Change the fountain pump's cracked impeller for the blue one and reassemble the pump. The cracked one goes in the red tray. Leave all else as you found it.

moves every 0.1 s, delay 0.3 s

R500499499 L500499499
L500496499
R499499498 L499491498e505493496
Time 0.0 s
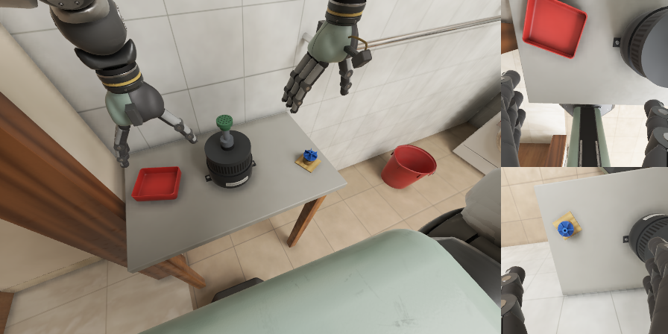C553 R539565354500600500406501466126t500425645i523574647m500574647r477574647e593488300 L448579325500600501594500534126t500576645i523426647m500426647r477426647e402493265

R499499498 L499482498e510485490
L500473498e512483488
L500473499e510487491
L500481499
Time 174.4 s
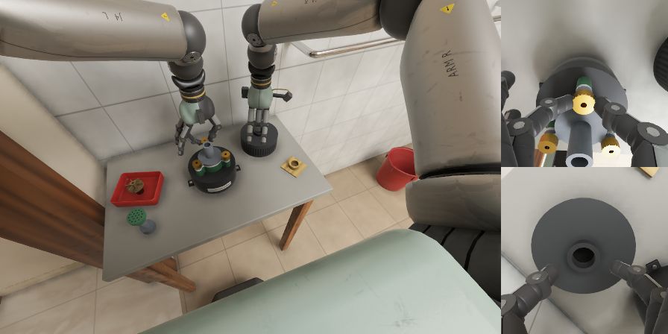C553 R508613385500600500487500401054t500464645i523601631m500535646r477602629e558517334 L464606358499600500593501538018t500518644i523422644m500483646r477421645e433509290

R500509499 L498499497t500496499i500500501m500507498
R500513499e498514506 Lt500500499i500501500m500499500r500499500
R500514499t500501500i500502498m500499500e500518507 Lt500500499i500501500r500499500
R500510498t500505500m500495500 Lt500500499m500499500
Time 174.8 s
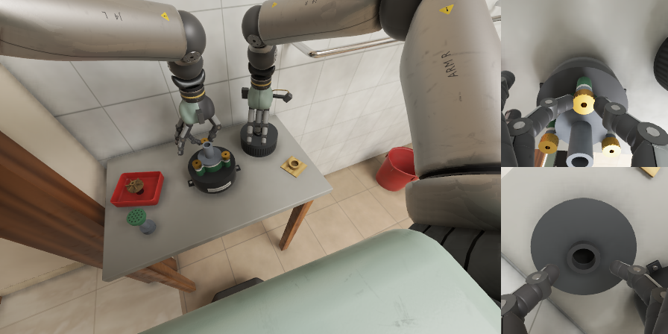C553 R508614385500600500487500401054t500464645i523601631m500535646r477602629e558517334 L464606358499600500592501538018t500518645i523421645m500483646r477422645e433509290

R500505498 L498499500m500499500
Rm500495500 L496499506500500499500t500502500i500496498m500497500r500497499
Rt500505500m500495500 L492499512t500502500
Rm500495500 L486499508t500502500m500499500r500498499e499509504
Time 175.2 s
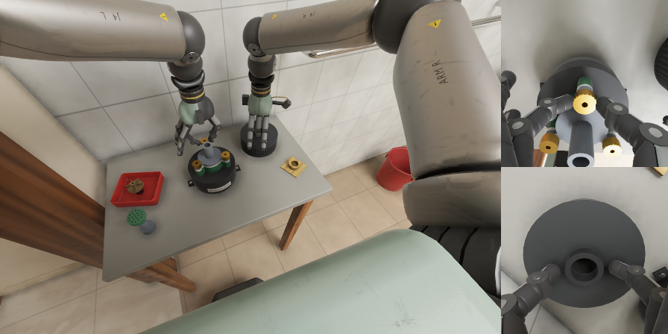C553 R508619385500600500487500401050t500465645i523600632m500533646r477602629e559523336 L464606357499600500592501538022t500521645i523423645m500481646r477421645e432509289

Rt500505500m500495500 L484500497i500489494m500499500r500491495
Rt500505500m500496500 L495499477i500487493r500486491
Rm500501500 L512498464t500501500i500484490r500486490
Rt500503499m500493498 L528500472
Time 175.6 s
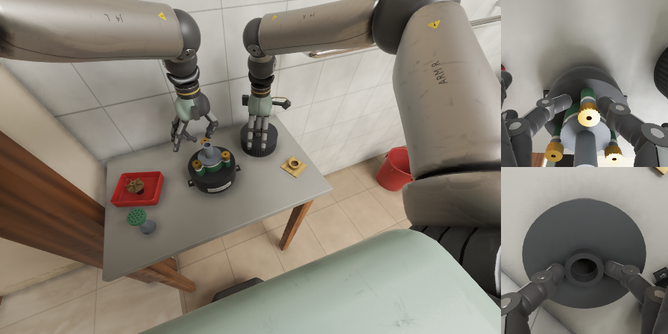C553 R508620385500600500487500401040t500470645i523600632m500528646r477602629e558523336 L460606361500600500592500538026t500523645i523419643m500479646r477418644e433511290

Rt500509497i500499500m500482495r500496504 L529498497t500490498r500494495
Rt500516495i500497503m500472490r500494505 L514500525t500496499i500495497r500494495
Rt500517494i500494505m500473490r500494505 L491502537i500496497r500493494
Rt500519494i500495504m500473490r500494505 L473500524r500495496
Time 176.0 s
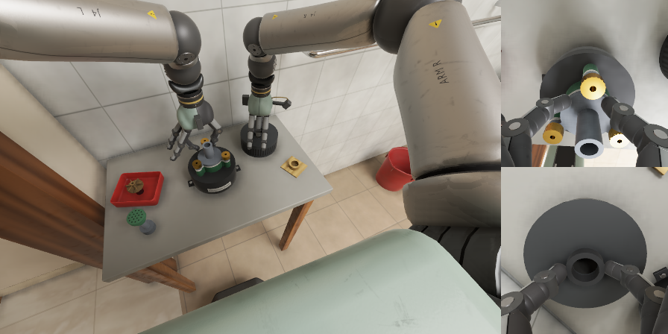C553 R508619385500600500487500401037t500472645i523600632m500527646r477602629e559523336 L466605353500600500592500539030t500526645i523403634m500478646r477407637e428508288

R499499500i500494504r500494505 L469501497m500509499
R499493498r500493505 L485498471i500498499m500503500
R500487497i500497502r500494504 L508497460m500501500r500496497
R501483497i500495503 L527499471i500499499m500499500r500496497
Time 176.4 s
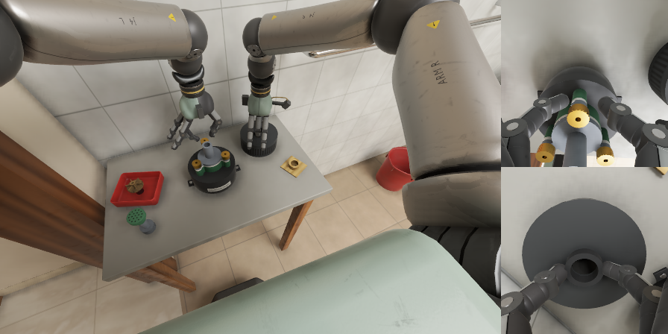C553 R508620385500600500487500401034t500473644i523594637m500525646r477596635e558523336 L461606362500600499592500538029t500524645i523399631m500477646r477404635e436513291

R501482496i500495503r500496503 L529498497t500491498r500496496
R499489498r500495503 L514499525t500496499i500498498r500497497
R499498501i500497502r500496502 L490502537t500499500r500496497
Ri500497502r500499500 L473501523r500497498
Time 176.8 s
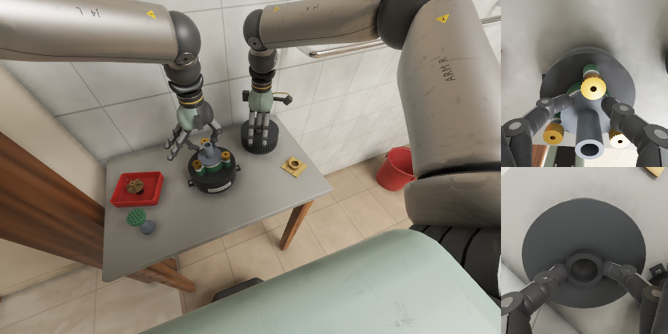C553 R508615385500600500487500401034t500473644i523588640m500525646r477589640e560521335 L466605353500600500592500539030t500526645i523399631m500478646r477400632e427508288

Rr500499500 L470501497m500509499r500496496
Ri500499500r500497502 L485498471m500503500r500499499
L508497459r500498498
Rr500496502 L527499472t500496499
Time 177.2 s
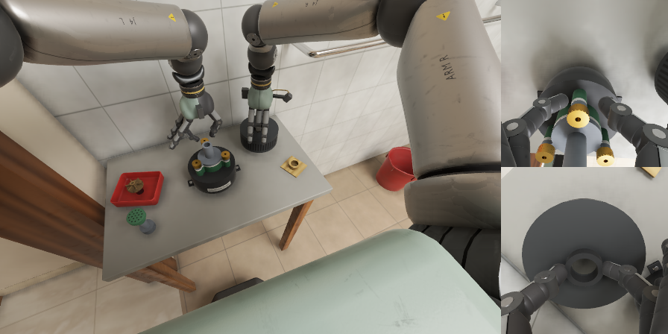C553 R508614385500600500487500401034t500473644i523584643m500525646r477585642e558520334 L461606362500600499592500538031t500524645i523399631m500476647r477398630e436513291

Ri500498501r500499500 L529498499t500490498
L514500526t500496499
Ri500496502r500499500 L491502537
Rr500497501 L473501523
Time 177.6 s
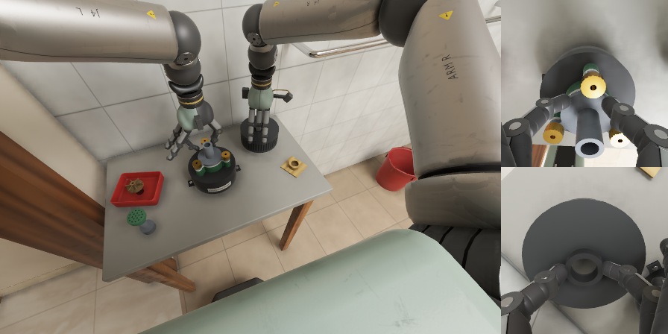C553 R508613385500600500487500401034t500473644i523583643m500525646r477581644e559520335 L467606353500600500592500539031t500527645i523399631m500478647r477399631e427508289

L469501496m500509498
L484498471m500503499
L508497460
L527499472
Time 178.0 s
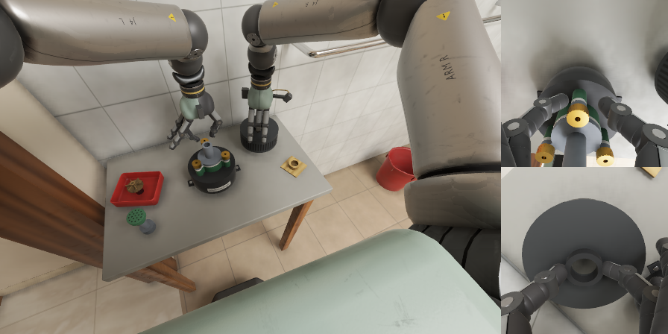C553 R508614385500600500487500401034t500473644i523580645m500525646r477580644e558520334 L462606362500600499592500539030t500524645i523399631m500476647r477399631e436513291

L529498498t500490498
L514500525t500496499
L491502537
L473500524
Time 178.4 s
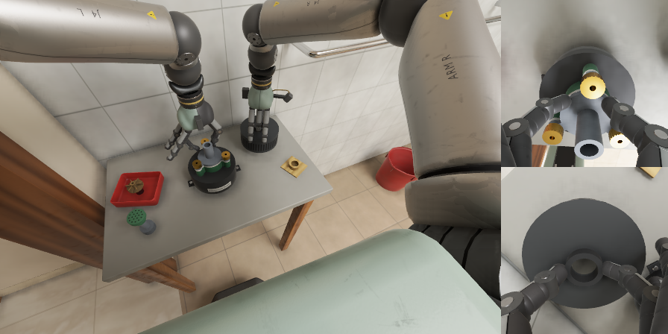C553 R508613385500600500487500401034t500473644i523580645m500525646r477579645e559520335 L466606353500600500592500539031t500526645i523399631m500478646r477399631e427509289

L470501497m500509499
L484499470m500503500
L506497459m500501500
L519498470
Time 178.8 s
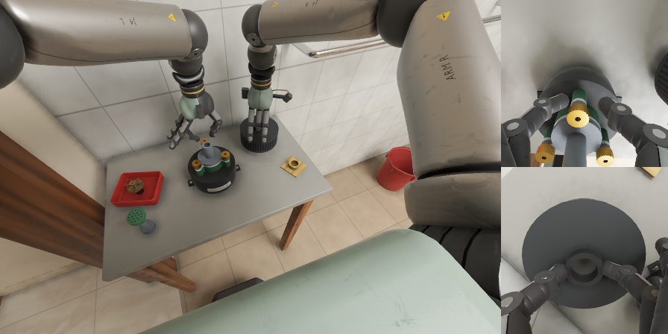C553 R508614385500600500487500401034t500473644i523580645m500525646r477579645e558520334 L462606362500600499592500539030t500524644i523399631m500476647r477399631e436513291

L516498492t500489498m500499500
L509499504t500495499
L503501503t500498500
hold
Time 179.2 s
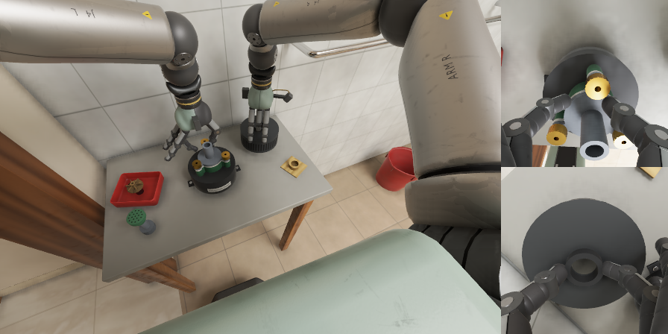C553 R508613385500600500487500401034t500473644i523580645m500525646r477579645e559520335 L464606352500600500592500539031t500527645i523399631m500478647r477399631e426509288

hold
Lt500501500
hold
R501498498
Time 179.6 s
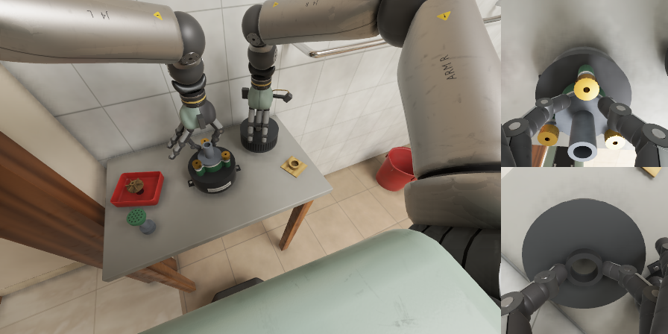C553 R508614385500600500487500401034t500473644i523580645m500525646r477579645e559520335 L466606353500600500592500538028t500524645i523399631m500477647r477399631e429510289

hold
hold
hold
R501494495500503500500 L508499500
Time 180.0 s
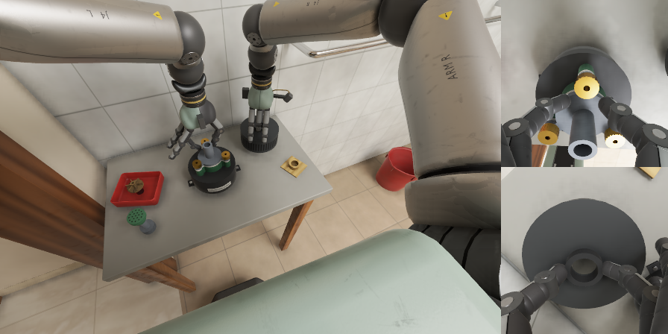C553 R508613385500600500487500401034t500473644i523580645m500525646r477579645e559520335 L466606353500600500592500538029t500524645i523399631m500477647r477399631e429509289

R504490491500506500500 L514499504
R510483485500507500500 L504499520
R514477480500507500500 L487500533
R516471475500507500500 L472499523m500504499
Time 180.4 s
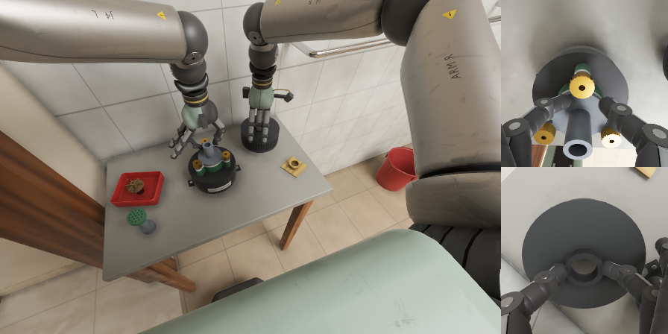C553 R509612384500600500484500401034t500473644i523579645m500525646r477579645e560519335 L468606354500600500592500538029t500524645i523399631m500477647r477399631e430510289

R517470474500507499500e523479485 L470500497m500509498
R516469473500507499500e520476482 L484499471m500503499
R513471474499506500500e516482485 L508497460m500501500
R511479481499507500500e511489490 L526499472t500496499
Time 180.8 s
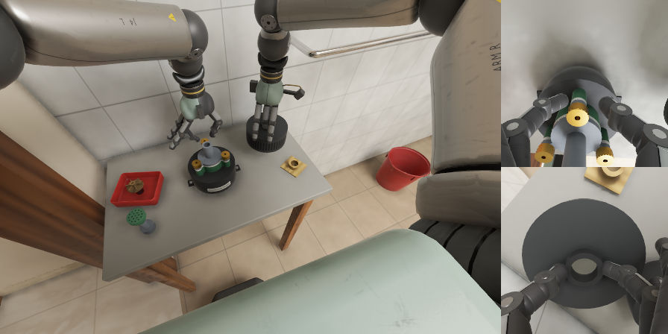C553 R515603375499600500473500404034t500473644i523579645m500525646r477579645e569515331 L461606362500600499592500539031t500524645i523399631m500476647r477399631e435514292

R507487488500507500500e504492494 L529499499t500490499
R503495495 L514500527t500495499
L491502537t500498500
L472500523
